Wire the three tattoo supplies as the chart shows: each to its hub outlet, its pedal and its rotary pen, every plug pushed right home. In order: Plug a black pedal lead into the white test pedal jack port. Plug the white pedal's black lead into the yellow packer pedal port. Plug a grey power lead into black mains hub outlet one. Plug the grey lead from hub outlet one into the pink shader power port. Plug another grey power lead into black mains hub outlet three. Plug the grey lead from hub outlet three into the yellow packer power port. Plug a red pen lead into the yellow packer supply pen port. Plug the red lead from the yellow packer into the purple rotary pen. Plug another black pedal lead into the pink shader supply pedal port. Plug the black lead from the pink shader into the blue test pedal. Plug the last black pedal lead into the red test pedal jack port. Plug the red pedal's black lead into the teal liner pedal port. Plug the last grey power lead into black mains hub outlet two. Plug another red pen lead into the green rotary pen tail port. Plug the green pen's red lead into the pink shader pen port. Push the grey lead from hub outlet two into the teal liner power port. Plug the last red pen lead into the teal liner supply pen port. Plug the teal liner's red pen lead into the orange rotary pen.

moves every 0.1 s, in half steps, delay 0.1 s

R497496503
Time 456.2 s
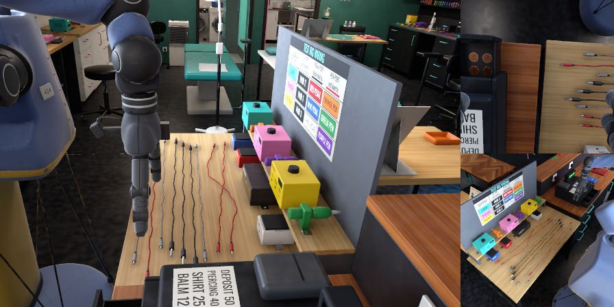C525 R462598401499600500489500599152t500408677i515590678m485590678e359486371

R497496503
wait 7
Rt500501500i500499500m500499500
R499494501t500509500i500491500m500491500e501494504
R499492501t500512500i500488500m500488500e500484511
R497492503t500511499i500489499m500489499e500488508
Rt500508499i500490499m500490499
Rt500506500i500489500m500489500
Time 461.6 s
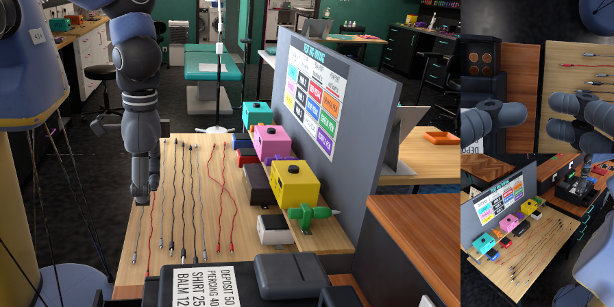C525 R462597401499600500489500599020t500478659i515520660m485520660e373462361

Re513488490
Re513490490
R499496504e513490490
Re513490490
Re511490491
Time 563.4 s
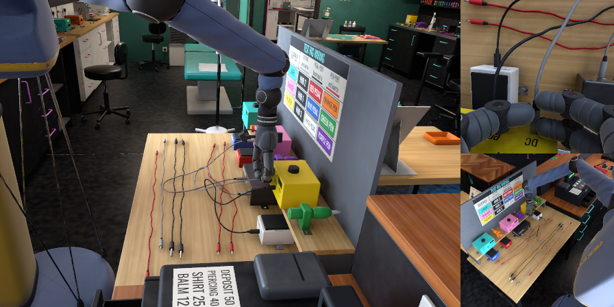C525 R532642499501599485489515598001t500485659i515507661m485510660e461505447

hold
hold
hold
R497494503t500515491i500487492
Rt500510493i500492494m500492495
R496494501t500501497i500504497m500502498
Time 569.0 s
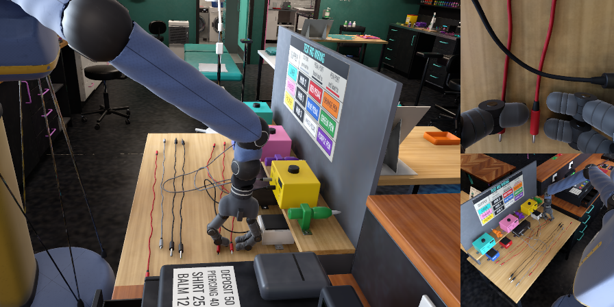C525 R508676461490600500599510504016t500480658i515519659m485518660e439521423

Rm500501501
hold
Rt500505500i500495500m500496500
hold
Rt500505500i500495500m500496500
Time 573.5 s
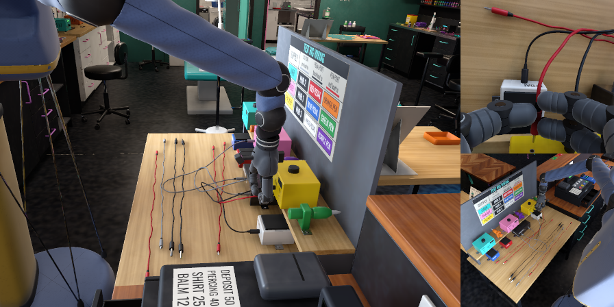C525 R528642475500599515486485598000t500488659i515509660m485511660e439505420

R496494501500500497500
hold
hold
R500498503
R503498500499498501500
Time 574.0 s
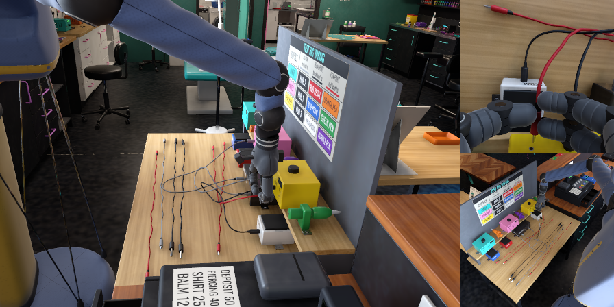C525 R528642475501599515486485598000t500488659i515509660m485511660e439505420

R503498500499498504500
R504496501499498504500
R507496501500498503500
R507496501
R507496501
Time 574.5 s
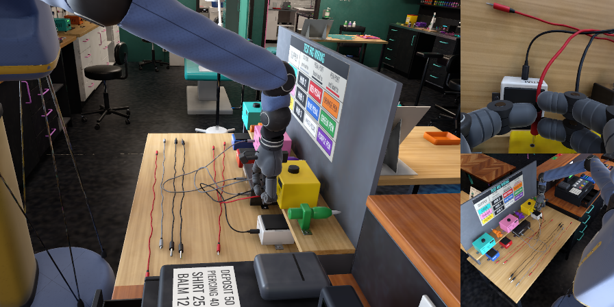C525 R530642475498599515485485598000t500488659i515509660m485511660e442505423

R509496503
R509496503
R509496503
R511496503
R514496503
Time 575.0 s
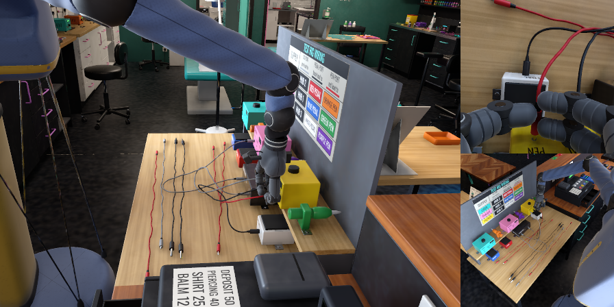C525 R533642475497599515485485598000t500488659i515509660m485511660e444505425

R513496504
R516496504
R517496505
R516496504
R516494504
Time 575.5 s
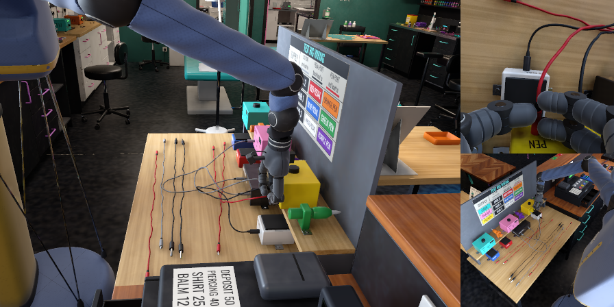C525 R534642475497599515485485598000t500488659i515509660m485511660e445506427

R521494504
R499496501
hold
hold
hold
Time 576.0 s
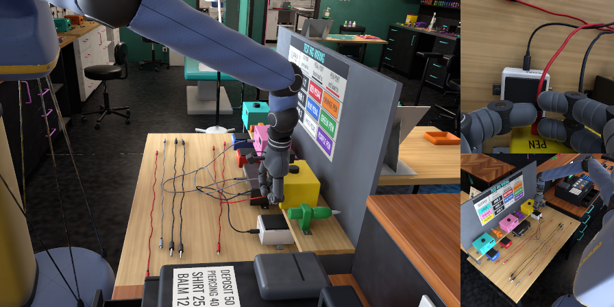C525 R534642475498599515485485598000t500488659i515510660m485511660e445506426

hold
hold
R497494503t500513492i500489494m500488494
Rt500506495i500495496m500494496
R496496501t500496498i500505499m500504499
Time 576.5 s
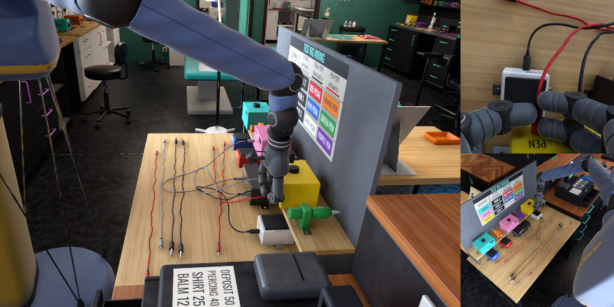C525 R534642475498599515485485598001t500488659i515510660m485511660e445506426

Rt500490500i500511500m500509500
R493494502t500490500i500512500m500510500
R492490500t500493501i500507501m500507501
R487476499t500498500m500502500
R479460502
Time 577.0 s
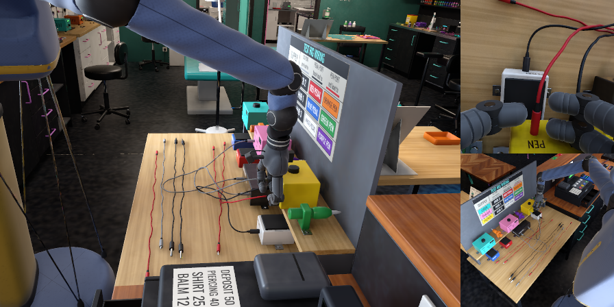C525 R533640475498599515485485598021t500478658i515521660m485521660e443505425

R465444513499496499500
R454440530497490500500
R457458561499484501500
R468482594499478501500e530492529
R472498609497474500500
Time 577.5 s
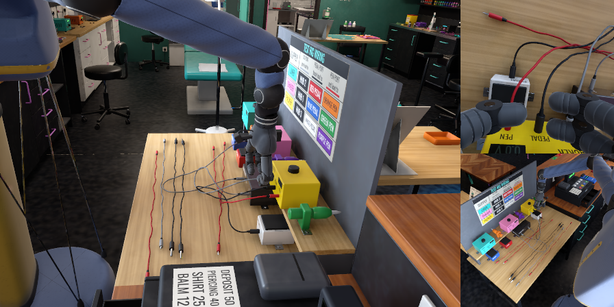C525 R523630487497599513474486596020t500478658i515521660m485521660e441501422

R473498611497472500500
R471498608497472500500
R471496605497474500500
R469496607497474500500e548500557
R471496608499474499500e546500559
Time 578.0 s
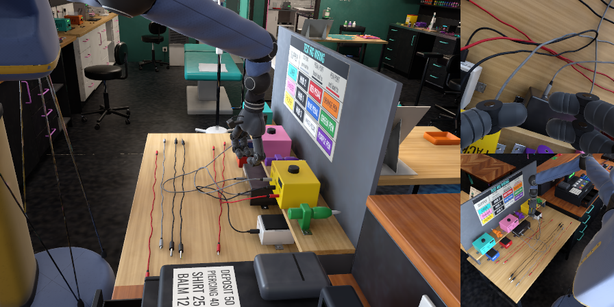C525 R516630515495599509451489586020t500478658i515521660m485521660e452501435

R472496609497474497500e549504564
R471498608499474499500e546504567
R472496607499472499500
R472494607499472499500
R468500605497474497500
